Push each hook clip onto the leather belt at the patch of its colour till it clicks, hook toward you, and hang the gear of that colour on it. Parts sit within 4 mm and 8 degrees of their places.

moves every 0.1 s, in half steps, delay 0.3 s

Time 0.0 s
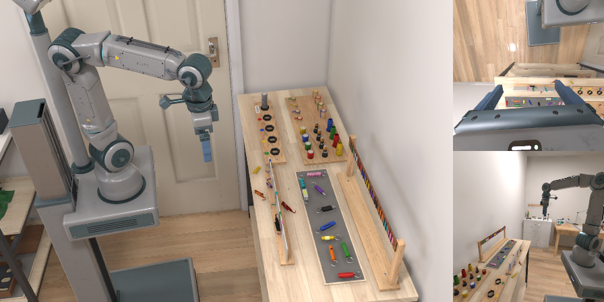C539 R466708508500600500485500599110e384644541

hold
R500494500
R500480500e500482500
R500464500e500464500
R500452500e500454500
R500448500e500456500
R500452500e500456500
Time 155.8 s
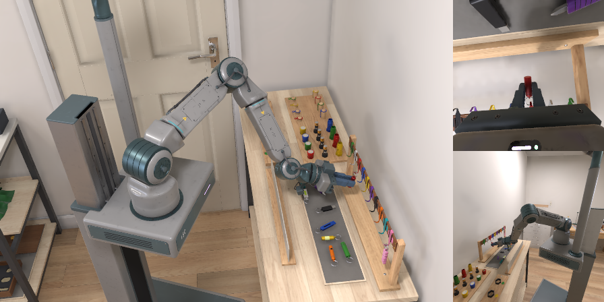C539 R582784543593536503497500600014e486697584

R500500500500500500500
hold
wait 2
R500500500500500500513
hold
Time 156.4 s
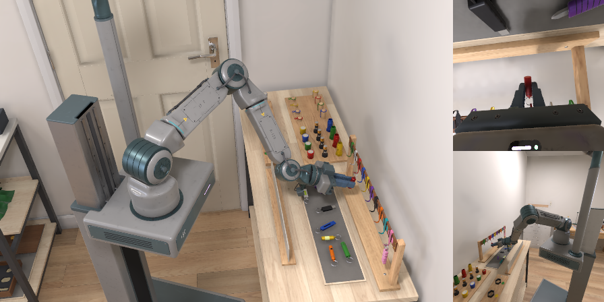C539 R582784543594535503497500600014e486698584

hold
hold
R492494499500500502500
R474480499
R458466495499498506500
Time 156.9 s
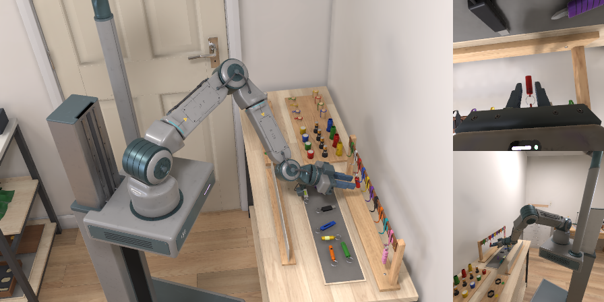C539 R582784543594535503497500600027e486698584

R460456485500498514500
R468468470500504528500
R472500450498514546500
R472530436494522560500e512414421
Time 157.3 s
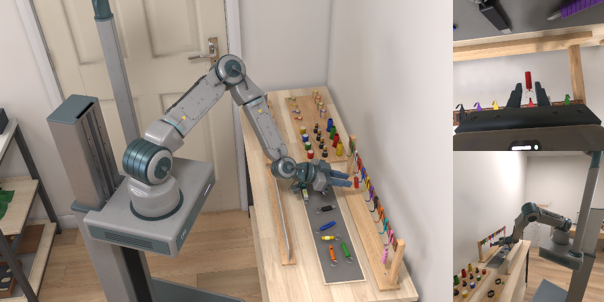C539 R576780543592538504496500600027e482688583

R469540427489530569500e522422404
R467538427483530570500
R465532427477520568500
R467530427480506564500
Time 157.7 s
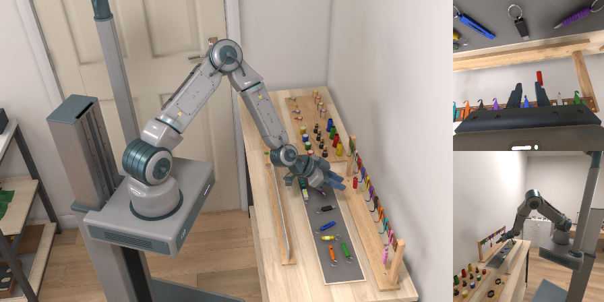C539 R571780534578562496505501600027e483674572

R468528431489494557500
R468528435503488553500e546502332
R467530443520488549500e537518337
R470530450532492546500e529532340
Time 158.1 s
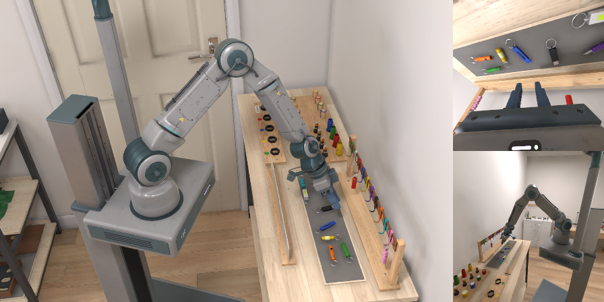C539 R563789517535591476513521597027e494662537

R472526454533496543500
R476520465528500536500
R486512482
R495506495505500507500
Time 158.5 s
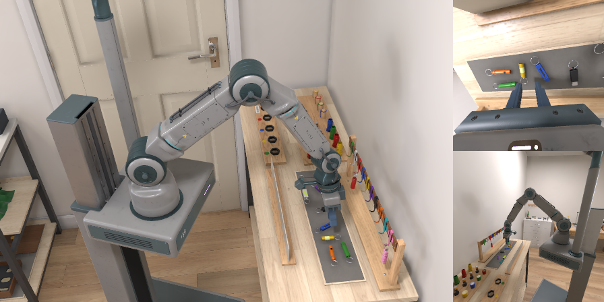C539 R557794507507599488501512599027e500665512

hold
hold
R500500498
hold
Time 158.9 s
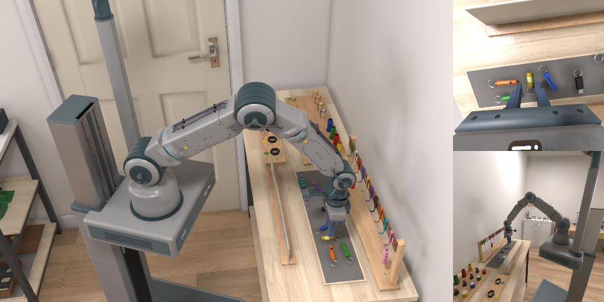C539 R554796503491600501500499600027e502671499

hold
hold
hold
hold
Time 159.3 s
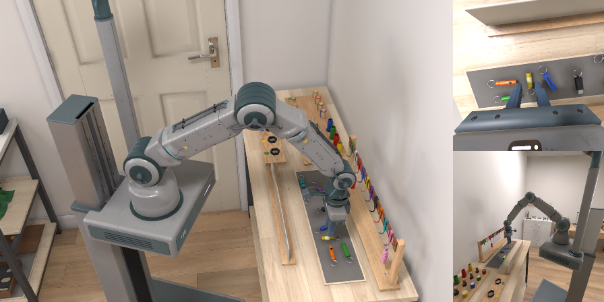C539 R554796503491600501500499600027e502671499

R498522502
R496544503498500500500
R496550503
R498540504
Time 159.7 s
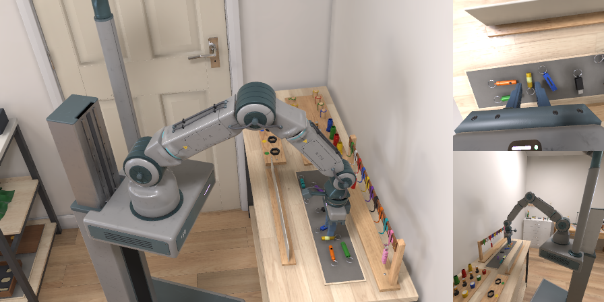C539 R554797503491600501500499600027e502672499

R498524502
hold
hold
R500498500500500500473
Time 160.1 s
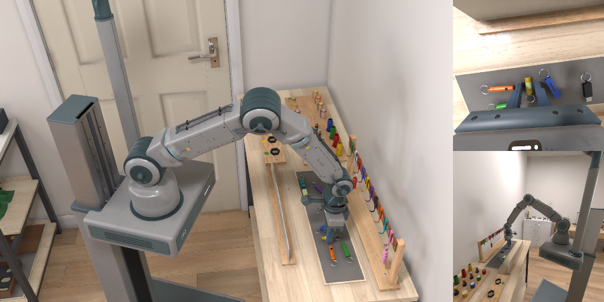C539 R553806503491600500500500600027e506677500

hold
hold
hold
hold
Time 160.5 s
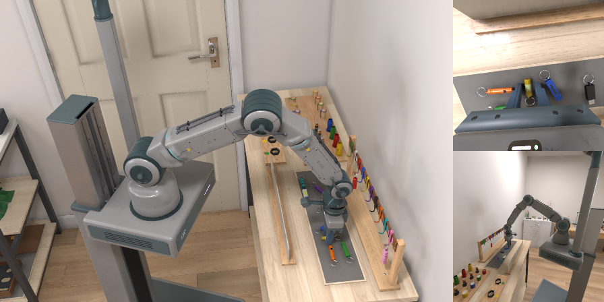C539 R553806503491600500500500600012e506677500

hold
R502472502501500494500
R505446505500500486500
R514440514500500468500
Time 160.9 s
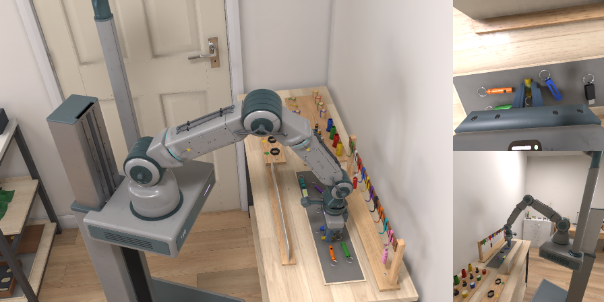C539 R553806503491600500500500600012e506677500

R523454525502498452500
R528464530503498442500
R528466530504498440500
R528466530504500440500
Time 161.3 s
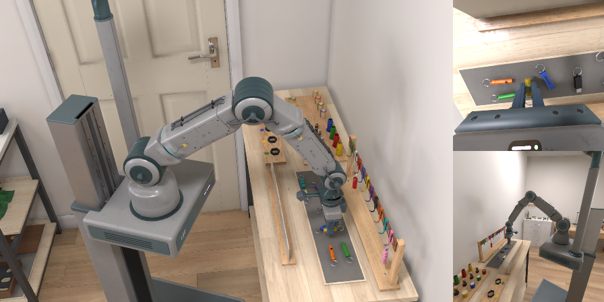C539 R556796506512599500499500600012e499665503

R530464530502500440500
R530462530502500438500
R529460528502498438500
R527458526502500438500
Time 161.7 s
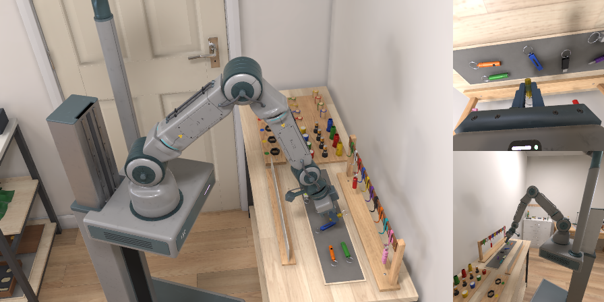C539 R562789512552585502499499600012e494659515

R525458525502500440500
R521462525501500444500
R516468520502500454500
R511480511502500472500
